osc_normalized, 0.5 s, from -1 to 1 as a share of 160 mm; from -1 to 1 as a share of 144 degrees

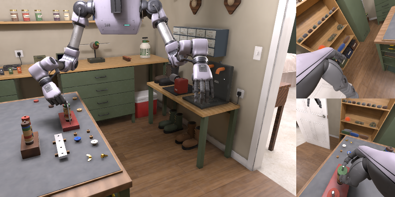R 446 -239 138, -26 35 -90, 86 51 -5, 14, tips 15 26 124, 22 66 125, 5 44 63, -12 43 56, -28 40 51. L 592 425 254, 0 0 -100, -100 0 0, 96, tips 15 12 123, 26 -105 124, 5 -106 125, -16 -106 122, -40 -102 103. Base. Camera 1496 253 584, -93 -4 -36, -5 100 0

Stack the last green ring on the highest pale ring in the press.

[0.000, 0.001, -0.072, 0.000, 0.000, 0.000, 0.66, -0.015, -0.075, 0.014, 0.007, 0.078, 0.018, 0.000, 0.000, 0.000, 0.000, 0.000, 0.000, 0.000, 0.000, 0.000, 0.000, 0.000, 0.000, 0.000, 0.000, 0.000, -1.00, 0.000, 0.000, 0.000, 0.000, 0.000, 0.000, 0.000, 0.000, 0.000, 0.000, 0.000, 0.000, 0.000, 0.000, 0.000, 0.000, 0.000, 0.000]
